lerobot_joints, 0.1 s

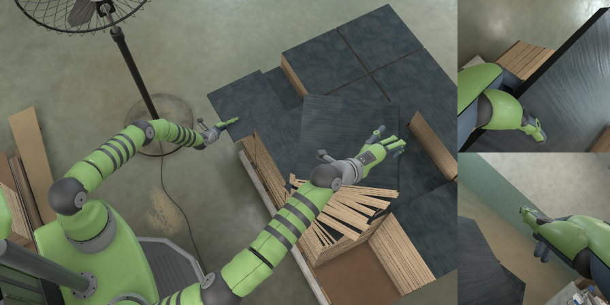R joints -2 48 27 50 106 -35 -149, 932 -162 1221, 48 -9 -87, 88 13 46, 0, tips 73 112 91, 22 80 122, 5 84 130. L joints 43 100 13 47 -8 -29 119, 769 530 471, 99 9 -7, 10 -39 91, 15, tips 13 -33 147, 22 -67 144, 5 -60 145. Torso joints 449. Camera 410 -478 2505, 11 39 -91, 90 -44 -8
{"right_j1.pos": -2.0, "right_j2.pos": 47.7, "right_j3.pos": 27.1, "right_j4.pos": 49.9, "right_j5.pos": 106.1, "right_j6.pos": -35.4, "right_j7.pos": -149.2, "right_grip.pos": 0, "right_thumb_x.pos": 73.3, "right_thumb_y.pos": 112.4, "right_thumb_z.pos": 91.3, "right_index_x.pos": 22.5, "right_index_y.pos": 79.9, "right_index_z.pos": 121.6, "right_middle_x.pos": 4.9, "right_middle_y.pos": 83.6, "right_middle_z.pos": 129.8, "left_j1.pos": 43.3, "left_j2.pos": 100.2, "left_j3.pos": 13.4, "left_j4.pos": 47.5, "left_j5.pos": -8.0, "left_j6.pos": -28.9, "left_j7.pos": 118.9, "left_grip.pos": 13, "left_thumb_x.pos": 13.4, "left_thumb_y.pos": -33.0, "left_thumb_z.pos": 147.3, "left_index_x.pos": 21.8, "left_index_y.pos": -66.7, "left_index_z.pos": 144.2, "left_middle_x.pos": 5.2, "left_middle_y.pos": -59.9, "left_middle_z.pos": 145.0, "t1.pos": 448.6}

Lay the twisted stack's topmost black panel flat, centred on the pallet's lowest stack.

{"right_j1.pos": -2.0, "right_j2.pos": 47.6, "right_j3.pos": 27.1, "right_j4.pos": 50.0, "right_j5.pos": 106.1, "right_j6.pos": -35.3, "right_j7.pos": -149.1, "right_grip.pos": 0, "right_thumb_x.pos": 73.3, "right_thumb_y.pos": 112.4, "right_thumb_z.pos": 90.9, "right_index_x.pos": 22.7, "right_index_y.pos": 79.7, "right_index_z.pos": 120.8, "right_middle_x.pos": 4.9, "right_middle_y.pos": 83.7, "right_middle_z.pos": 129.8, "left_j1.pos": 43.6, "left_j2.pos": 102.1, "left_j3.pos": 14.0, "left_j4.pos": 45.1, "left_j5.pos": -10.4, "left_j6.pos": -29.6, "left_j7.pos": 120.1, "left_grip.pos": 0, "left_thumb_x.pos": 10.4, "left_thumb_y.pos": -55.0, "left_thumb_z.pos": 143.4, "left_index_x.pos": 20.8, "left_index_y.pos": -45.6, "left_index_z.pos": 137.2, "left_middle_x.pos": 5.4, "left_middle_y.pos": -43.3, "left_middle_z.pos": 138.0, "t1.pos": 448.9}
